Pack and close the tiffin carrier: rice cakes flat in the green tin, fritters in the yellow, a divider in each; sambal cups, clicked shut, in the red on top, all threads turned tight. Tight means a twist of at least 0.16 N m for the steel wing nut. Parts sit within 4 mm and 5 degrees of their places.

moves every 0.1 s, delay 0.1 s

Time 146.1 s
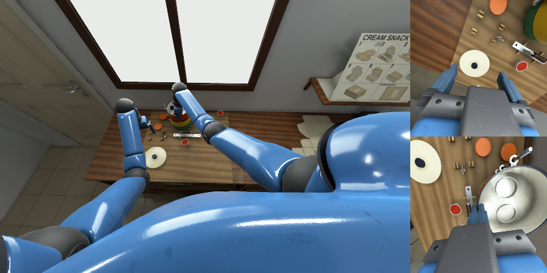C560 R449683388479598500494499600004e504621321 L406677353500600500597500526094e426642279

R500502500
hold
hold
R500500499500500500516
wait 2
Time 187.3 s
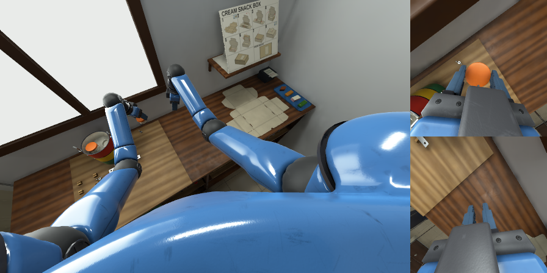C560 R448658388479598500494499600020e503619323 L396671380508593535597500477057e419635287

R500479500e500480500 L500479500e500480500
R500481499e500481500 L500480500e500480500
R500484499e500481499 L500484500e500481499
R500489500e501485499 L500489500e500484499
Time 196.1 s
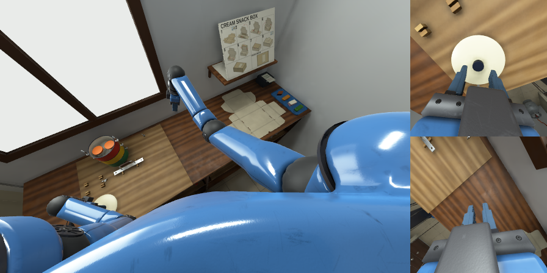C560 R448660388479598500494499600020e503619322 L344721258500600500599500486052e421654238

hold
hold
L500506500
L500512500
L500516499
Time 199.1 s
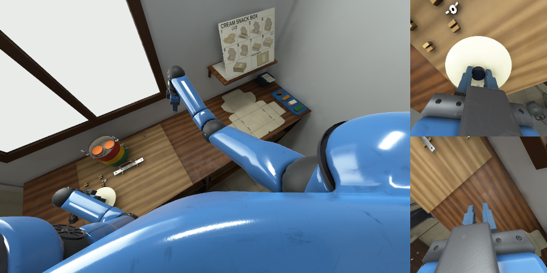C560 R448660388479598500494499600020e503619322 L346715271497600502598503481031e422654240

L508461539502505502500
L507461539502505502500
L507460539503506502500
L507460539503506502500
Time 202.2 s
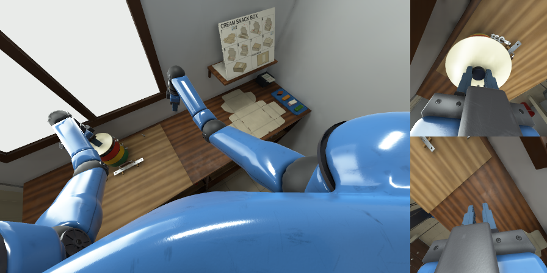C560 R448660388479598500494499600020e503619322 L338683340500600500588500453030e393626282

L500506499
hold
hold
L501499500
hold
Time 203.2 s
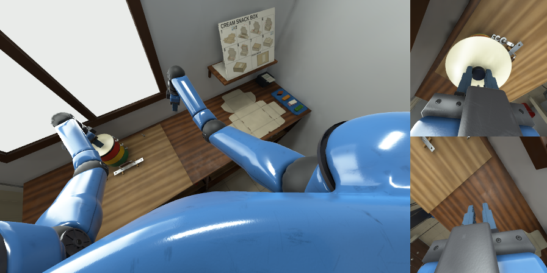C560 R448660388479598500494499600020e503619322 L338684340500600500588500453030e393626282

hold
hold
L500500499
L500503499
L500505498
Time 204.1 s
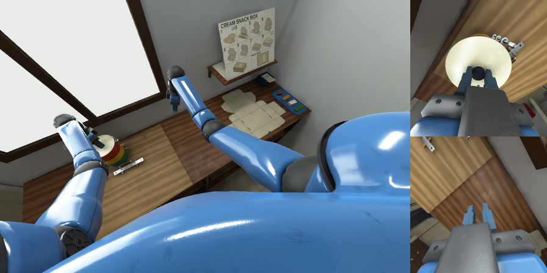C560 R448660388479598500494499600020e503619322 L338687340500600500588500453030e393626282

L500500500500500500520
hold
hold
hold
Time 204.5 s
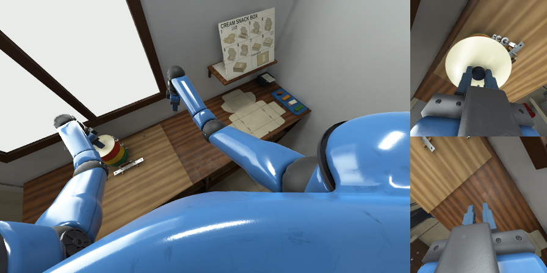C560 R448660388479598500494499600020e503619322 L338687340500600500588500453030e393626282

hold
hold
hold
hold
L501493500
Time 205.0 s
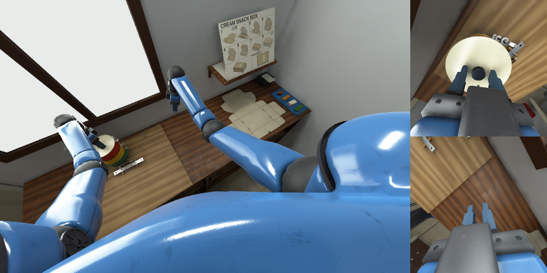C560 R448660388479598500494499600020e503619322 L338687340500600500588500453050e393626282

L501486499
L502483497
L504484493500502501500
L508489486501504502500
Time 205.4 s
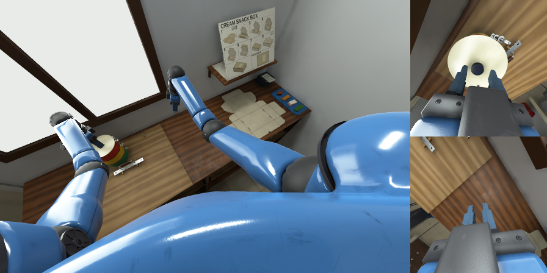C560 R448660388479598500494499600020e503619322 L339681338499600500588501452050e394628280

L513496479502506503482
L520501472503509504500
L526504468503511505500
L533511471504512505500
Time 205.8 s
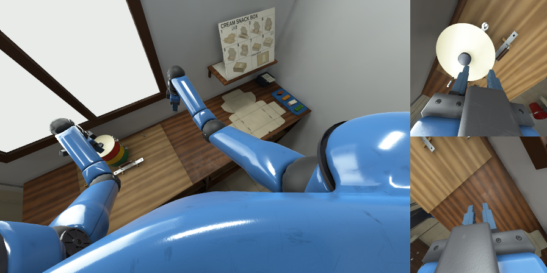C560 R448660388479598500494499600020e504619322 L346680329494600504582507443037e401638272

L538518477505512505500
L536526485505513505500
L530533492505513505500
L521539496505512505500
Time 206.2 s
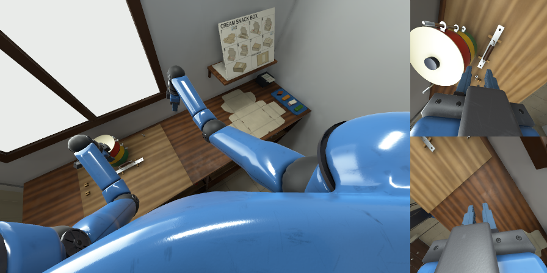C560 R448660388479598500494499600020e503619323 L360689321488598513569518430032e418650257

L512543498505512505500
L506540499505511504500
L502532500504508503500
L500523500503505502500
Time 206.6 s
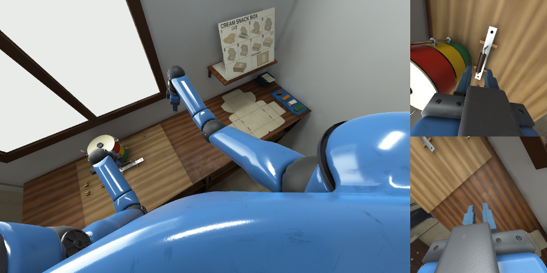C560 R448660388479598500494499600020e503619322 L366707320484596522554528421032e427654247

L501515500502504501500
L501507500
L500502500
hold
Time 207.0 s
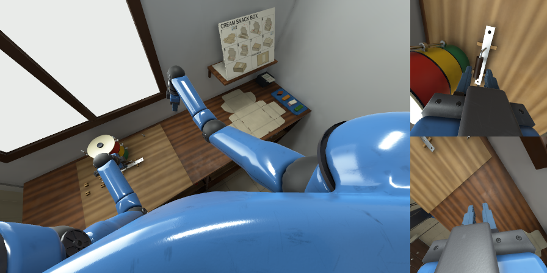C560 R448660388479598500494499600020e503619322 L366712320484595525550530419032e428654245

hold
L498504501501500500500
L497509503
L496513504501500501500
L497515504
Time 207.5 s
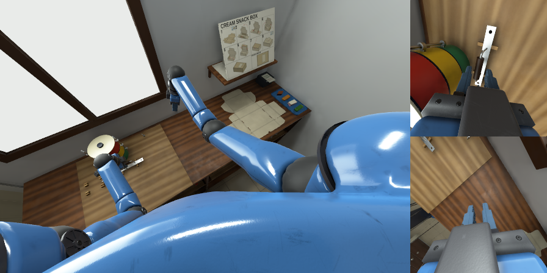C560 R448660388479598500494499600020e503619322 L365715321484595526550531419032e427654246

L498513503
L498510502
L499505501
hold
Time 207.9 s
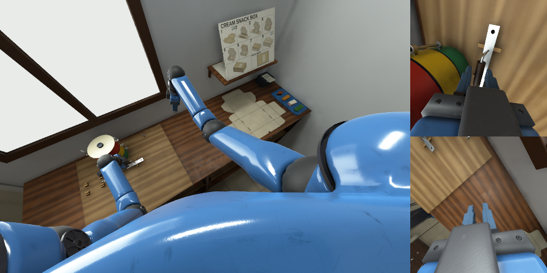C560 R448660388479598500494499600020e503619322 L364720322483595527550531419032e426654247

hold
L500500500500500500468
hold
hold
hold
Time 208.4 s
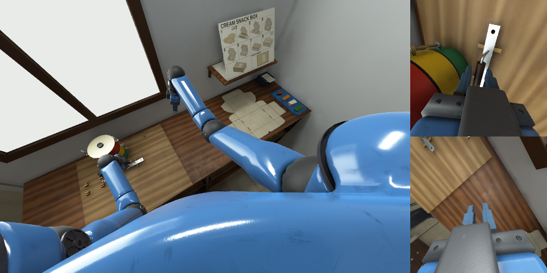C560 R448660388479598500494499600020e503619322 L364721322483595527550531419032e426654247

hold
hold
hold
hold
L500492500
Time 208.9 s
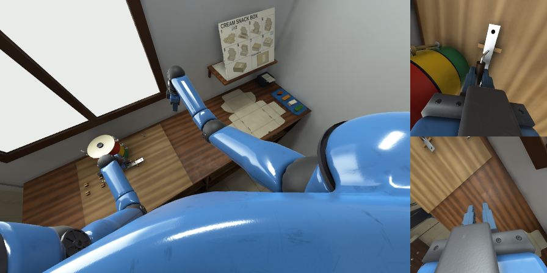C560 R448660388479598500494499600020e503619322 L364721322483595527550531419017e426654247

L500482500
L501471500
L501462499
L500453499
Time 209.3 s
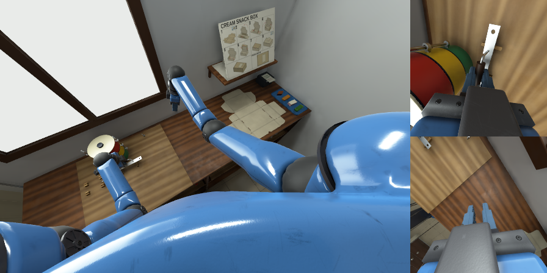C560 R448660388479598500494499600020e504619322 L364711322483595527550532419017e427654247

L500447500
L500444501
L498444502
L491447506
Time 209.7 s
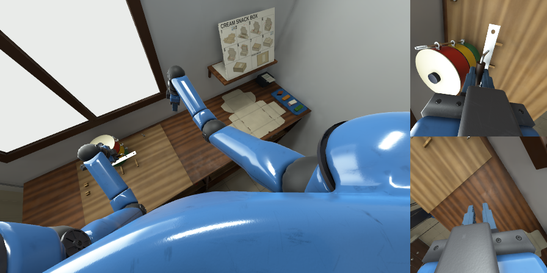C560 R448660388479598500494499600020e503619322 L363685322483595527550532419017e424653250

L483452512
L473462520
L465472527
L460481531
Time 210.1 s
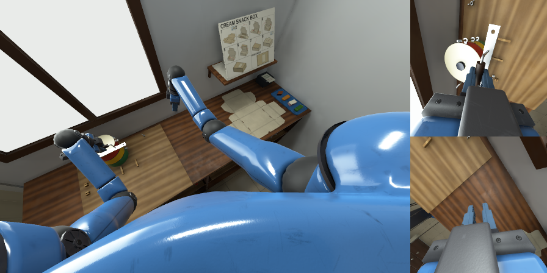C560 R448660388479598500494499600020e503619322 L352669331484595526550531419017e412646262

L458486533
L458489532501499501500
L459491530
L466496526
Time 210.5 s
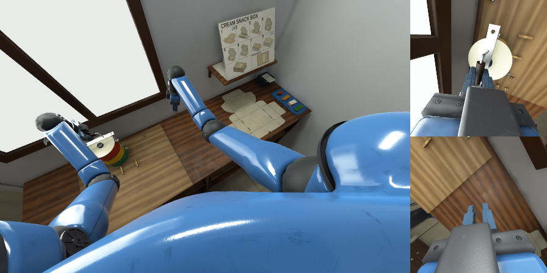C560 R448660388479598500494499600020e504619322 L334664344483595526551531420017e397634275

L474500520
L484505512
L493508505500499500500
L498506501
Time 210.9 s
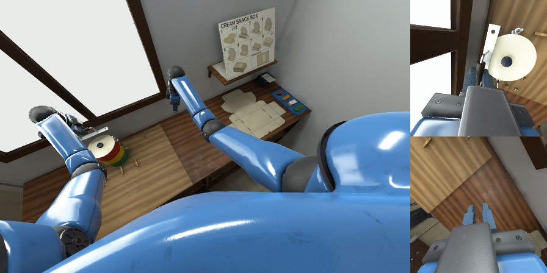C560 R449660388479598500494499600020e504619322 L326666350483595526551531420017e392626280

hold
hold
L506500495
L512500490
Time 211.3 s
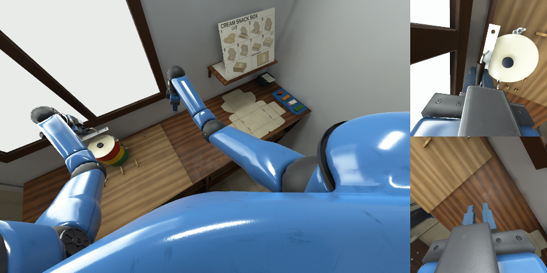C560 R448660388479598500494499600020e504619322 L327667350483595526551531420017e392627279

L517499485500500501500
L519499482
L519500482
L517501485500500500500
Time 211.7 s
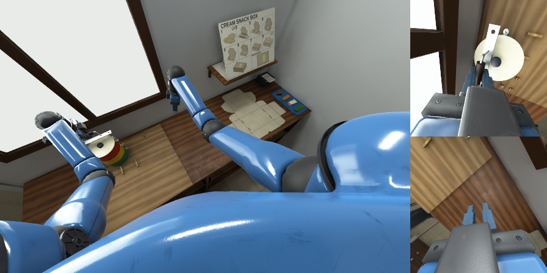C560 R448660388479598500494499600020e503619322 L334667343482595526551532420017e399635273

L511504490
L505506495
L501504499
hold
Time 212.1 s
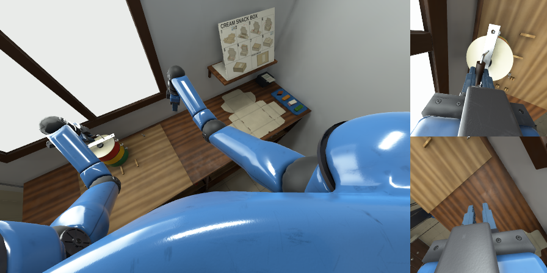C560 R448660388479598500494499600020e503619322 L337669340482595526551532420017e401638271

hold
hold
hold
hold
L500501500
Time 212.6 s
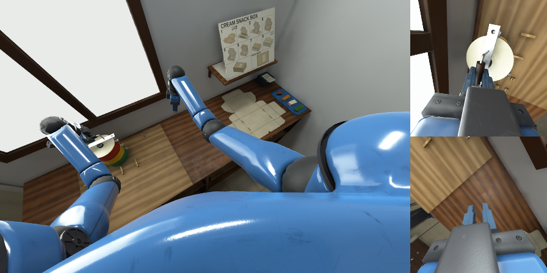C560 R448660388479598500494499600020e503619322 L337669340482595526551532420017e401638271

L500503500501500499500
L500504499
L500505499
L500505499
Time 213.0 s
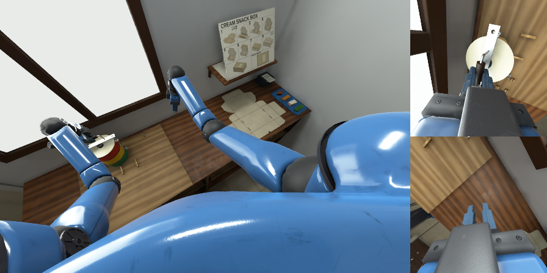C560 R448660388479598500494499600020e504619322 L337670340483595527551532420017e401638270

L500505499
L500504500
L500504500
L500505500
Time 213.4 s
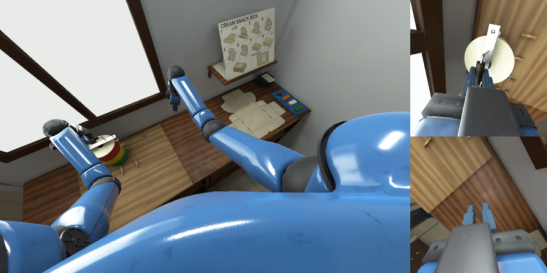C560 R448660388479598500494499600020e503619322 L337673340483595527551532420017e402639270

L500505499
hold
hold
L501500500500500499525
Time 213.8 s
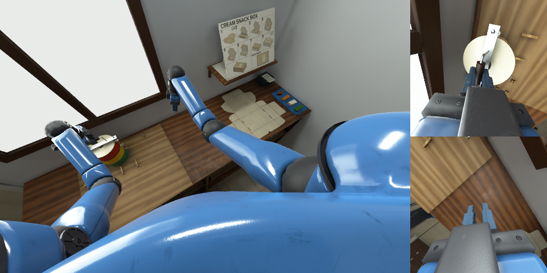C560 R448660388479598500494499600020e503619322 L337675340483595527551532420017e402639270

hold
hold
hold
hold
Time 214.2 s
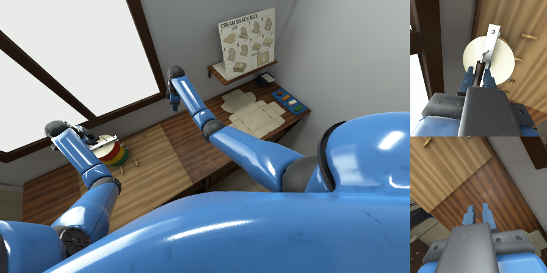C560 R448660388479598500494499600020e503619322 L337675340484595527552532420032e402639270

hold
hold
hold
L500491500
L500483500
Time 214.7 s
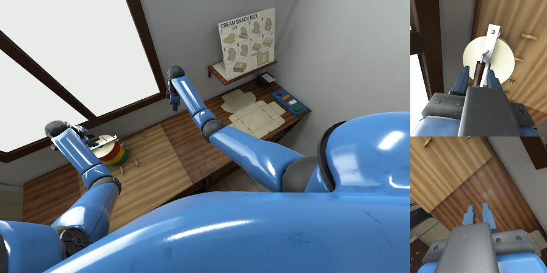C560 R448660388479598500494499600020e503619322 L337673340484595527552532420042e402639270

L500478500
L500478499
L499484495499499500500
L499492489498498499500
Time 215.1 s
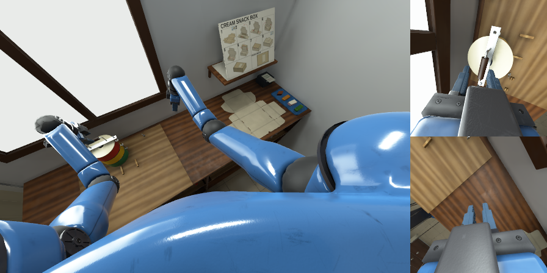C560 R448660388479598500494499600020e503619322 L337665339483595527552531421042e400637271

L497500479496497497500
L496506468494496495500
L494512457493494494500
L493517449491492493486
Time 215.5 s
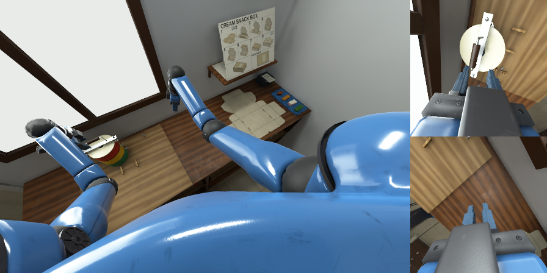C560 R448660388479598500494499600020e503619322 L335667326488598518559522422042e399639267

L493521445490491493500
L494525447491492493500
L495534455492493494500
L496544465493495496500
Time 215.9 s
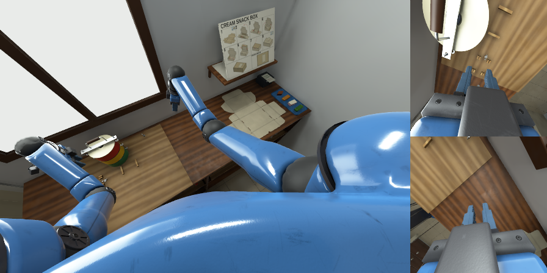C560 R448660388479598500494499600020e503619323 L332679304497600504570505428028e399642259

L497551479496497498500
L499555491498498499500
L500557497
L500556500
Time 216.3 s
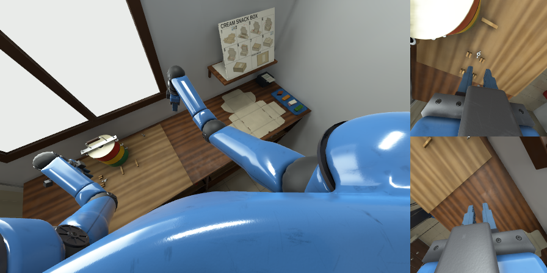C560 R448660388479598500494499600020e503619322 L332703298500600500572500431028e400643257

L500549501
L500541501
L500529501
L500519501
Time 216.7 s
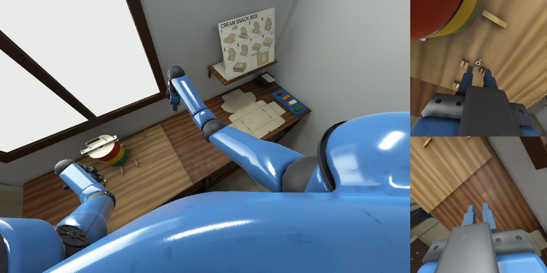C560 R448660388479598500494499600020e504619322 L332722298500600500572500431028e398642258

L500509501
hold
hold
L500505502
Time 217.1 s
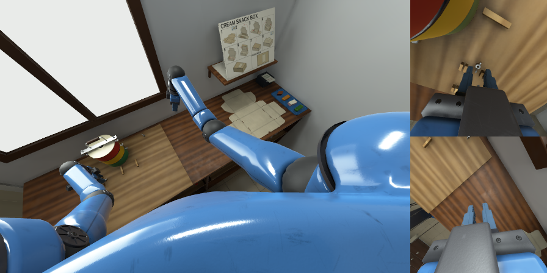C560 R448660388479598500494499600020e503619322 L332724298499600500572500431028e397641258

L500511503500500499500
L501513502
L500514501
L500514500
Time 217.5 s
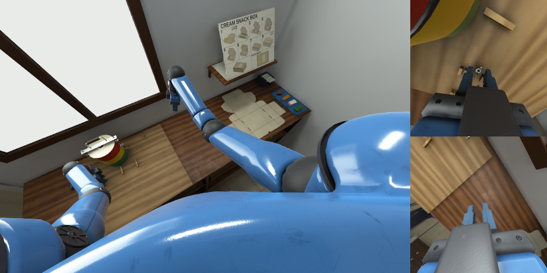C560 R448660388479598500494499600020e503619322 L332730299500600500572500431028e394639261

L500511500
hold
L501501499
hold
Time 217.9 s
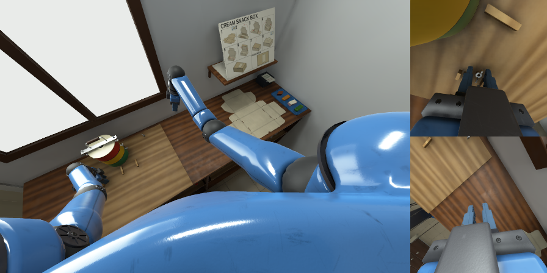C560 R448660388479598500494499600020e503619322 L332733299500600500572500431028e392637262

L500500500500500500472
hold
hold
hold
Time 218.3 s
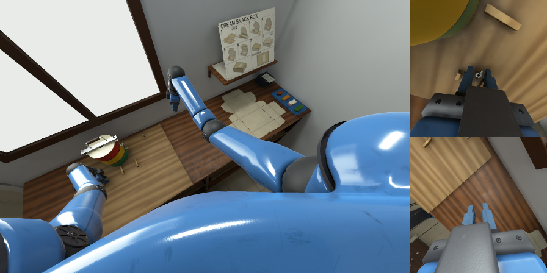C560 R448660388479598500494499600020e503619322 L332733299500600500572500431028e392637262

hold
hold
hold
hold
L500492499
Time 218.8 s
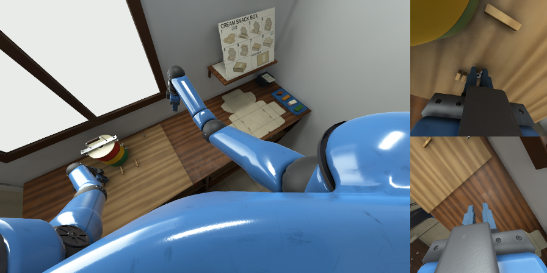C560 R448660388479598500494499600020e503619322 L332733299500600500572500431013e392637262

L500485499
L501484500500498500500
L501486500500494500500
L501486500500488500500
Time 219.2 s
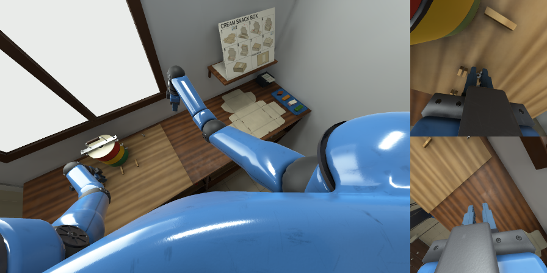C560 R448660388479598500494499600020e503619322 L332728299500600500573500431013e395640260

L500484500500481500500
L500480500500473500500
L500475500500467500500
L500471500500464500500
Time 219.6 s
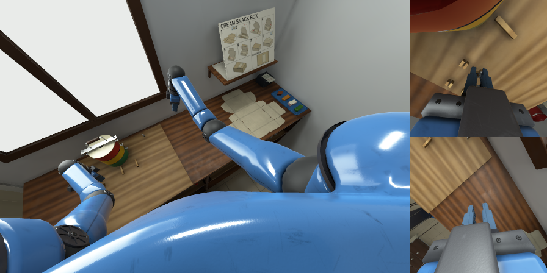C560 R448660388479598500494499600020e504619322 L332720299500600500592500461013e399642258

L500471499500463500500
L500472500500462500500
L501472502500462499500
L503473504500462499500
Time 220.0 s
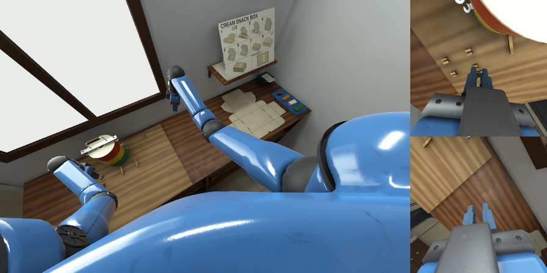C560 R448660388479598500494499600020e503619322 L332707299499600500599501517013e400643257

L504475506500461500500
L505477508500461500500
L507479509500462500500
L508480512500462500500
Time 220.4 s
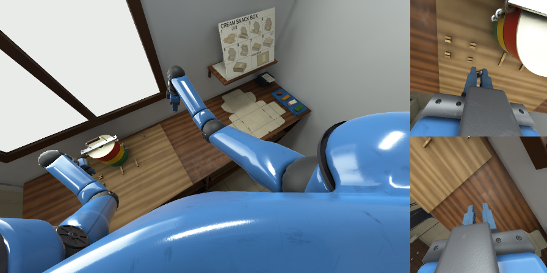C560 R448660388479598500494499600020e503619322 L334696302499600500573500569013e401643258

L509482514500462499500
L510484516500462499500
L512485519500462500500
L514487520500461500500
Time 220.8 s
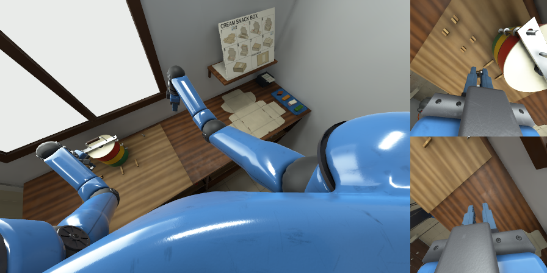C560 R448660388479598500494499600020e503619322 L337689308500600500530500595013e401643261

L515488522500461500500
L515488523500462500500
L515488523500462500500
L515489522500461500500
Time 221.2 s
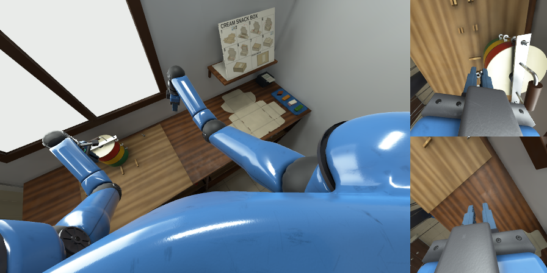C560 R448660388479598500494499600020e503619322 L344683318500600499465501594013e402641267

L515489522501461500500
L515489523501462500500
L515489523500462500500
L515490522500462500500
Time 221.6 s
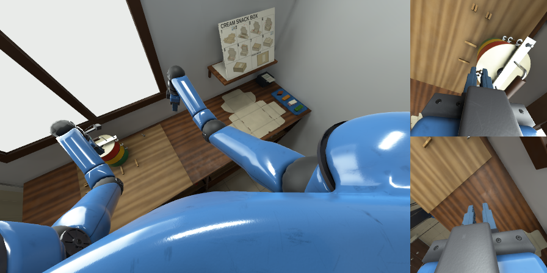C560 R448660388479598500494499600020e503619322 L350679327500600500423500564013e403639271

L514491521500462500500
L513493520501462499500
L512495518501462500500
L510498515500467500500
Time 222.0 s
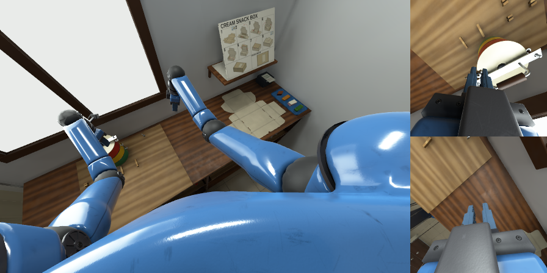C560 R448660388479598500494499600020e503619322 L356675337501600500401501512013e404637276

L507502510500472500500
L504505505500480500500
L501506501500488500500
L500504500500494500500
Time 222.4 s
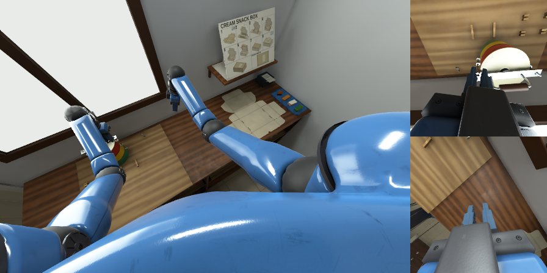C560 R448660388479598500494499600020e503619322 L360676342500600500405500468013e405636279

hold
hold
L497499506
L495500513
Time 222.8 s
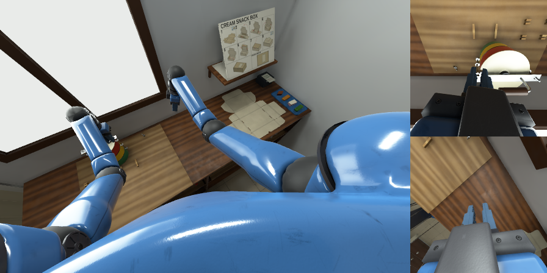C560 R448660388479598500494499600020e503619322 L360677342500600500406500465013e405636279

L494499517
L494500517500500501500
L496502512
L498504506
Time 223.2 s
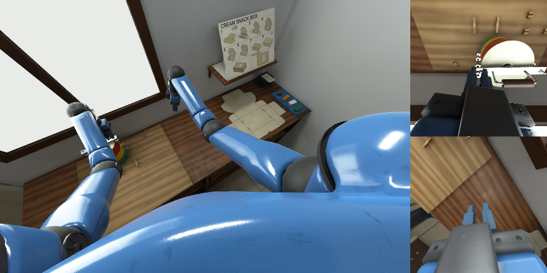C560 R448660388479598500494499600020e503619322 L357677349500600499406500465013e402630285

L499503501
hold
hold
hold
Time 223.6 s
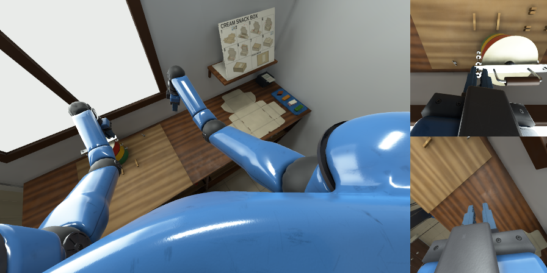C560 R448660388479598500494499600020e503619322 L356678350500600500406500465013e402629285

hold
L501502500
L501504501
L500505500
L500505500
